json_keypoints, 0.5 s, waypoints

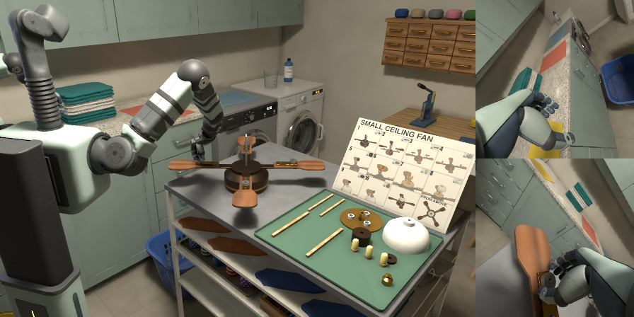R 490 -254 116, 0 0 -100, 61 79 0, 34, tips 13 16 104, 18 62 105, 3 63 105, -10 61 102. L 426 331 282, 0 0 -100, -99 -17 0, 48, tips 13 -9 104, 17 -70 106, 4 -70 105, -10 -71 103. Base. Camera -704 -768 712, 87 26 -42, 28 -96 -1
{"right": {"points": [489.6, -253.1, 236.0, 473.6, -274.9, 116.1, 506.7, -232.2, 116.0], "thumb": [12.9, 15.9, 104.2], "index": [18.0, 62.5, 105.1], "middle": [3.4, 62.6, 104.9], "ring": [-10.3, 61.4, 101.8]}, "left": {"points": [426.1, 330.8, 402.0, 392.9, 325.1, 281.9, 459.9, 336.4, 282.1], "thumb": [12.7, -9.1, 104.3], "index": [17.3, -69.9, 105.6], "middle": [3.5, -69.5, 105.2], "ring": [-10.5, -70.6, 102.6]}, "base": [0.0, 0.0, 0.000]}

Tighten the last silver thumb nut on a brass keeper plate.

{"right": {"points": [489.3, -252.3, 235.6, 474.5, -272.2, 115.6, 504.8, -233.5, 115.5], "thumb": [12.1, 14.9, 104.2], "index": [18.0, 56.1, 105.1], "middle": [3.4, 56.1, 105.0], "ring": [-10.3, 55.5, 101.8]}, "left": {"points": [425.3, 331.4, 402.3, 391.9, 324.6, 282.2, 459.6, 336.8, 282.4], "thumb": [12.6, -8.7, 103.8], "index": [17.9, -70.3, 104.8], "middle": [3.3, -70.0, 105.7], "ring": [-10.4, -70.7, 102.6]}, "base": [0.1, -0.4, 0.000]}
